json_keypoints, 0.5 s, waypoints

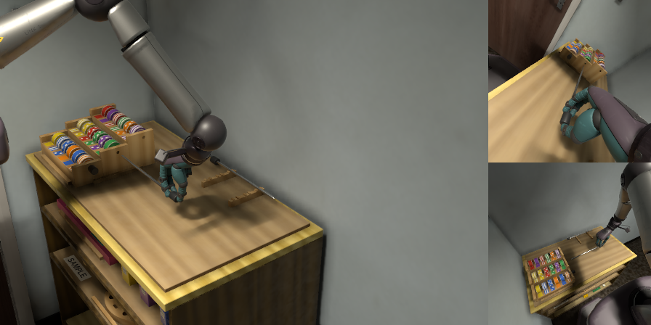R 469 -191 86, 0 6 -100, -4 100 6, 20, tips 14 27 124, 25 62 126, 6 62 125, -10 43 56, -21 39 54. Base. Camera -114 -1224 784, 54 70 -46, 79 -61 0
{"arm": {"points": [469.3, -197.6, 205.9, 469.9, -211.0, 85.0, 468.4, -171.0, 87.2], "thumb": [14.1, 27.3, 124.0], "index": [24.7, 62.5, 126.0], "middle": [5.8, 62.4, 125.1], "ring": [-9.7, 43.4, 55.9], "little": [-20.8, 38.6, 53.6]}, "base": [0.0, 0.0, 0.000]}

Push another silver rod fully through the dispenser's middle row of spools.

{"arm": {"points": [475.6, -163.5, 197.7, 475.9, -169.2, 77.2, 475.0, -144.2, 78.6], "thumb": [16.6, 41.6, 120.1], "index": [22.8, 52.7, 122.9], "middle": [5.6, 56.9, 122.9], "ring": [-9.9, 43.6, 55.5], "little": [-20.3, 38.6, 53.9]}, "base": [0.0, -0.1, 0.000]}
